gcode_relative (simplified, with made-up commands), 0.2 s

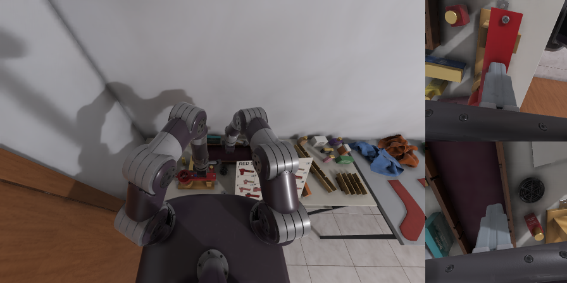R 485 -103 900, 0 0 -100, -100 1 0, 0. L 324 55 922, 0 0 -100, -100 1 0, 0. Base. Head 0 56. Camera 14 0 1727, 56 0 -83, 0 -100 0

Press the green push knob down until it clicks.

T2 G91 G1 X-0.1 Y-0.2 Z-5.3
